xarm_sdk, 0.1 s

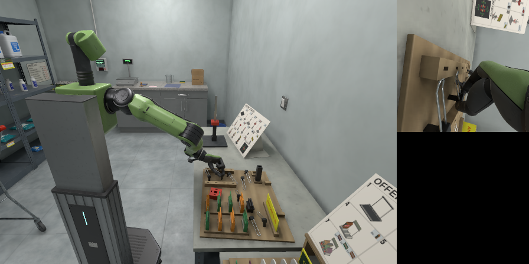R 159 -629 893, -62 -55 -56, 66 -75 1, 5, tips 15 32 124, 16 60 125, 6 44 70, -10 40 61. Base. Camera -781 -613 1579, 90 12 -42, 13 -99 1
arm.set_servo_cartesian([158.8, -628.6, 892.8, 178.8, 56.0, 40.4])
arm.set_gripper_position(41)
arm.move_thumb(14.8, 32.4, 124.2)
arm.move_index(15.5, 60.0, 125.4)
arm.move_middle(6.2, 44.0, 69.5)
arm.move_ring(-10.2, 40.3, 60.8)
base.move(0.0, 0.0, 0.0)

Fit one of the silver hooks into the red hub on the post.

arm.set_servo_cartesian([158.8, -628.7, 894.2, 178.9, 56.0, 40.5])
arm.set_gripper_position(0)
arm.move_thumb(16.1, 47.2, 119.5)
arm.move_index(17.4, 46.9, 120.7)
arm.move_middle(6.2, 44.0, 67.0)
arm.move_ring(-10.2, 40.3, 59.0)
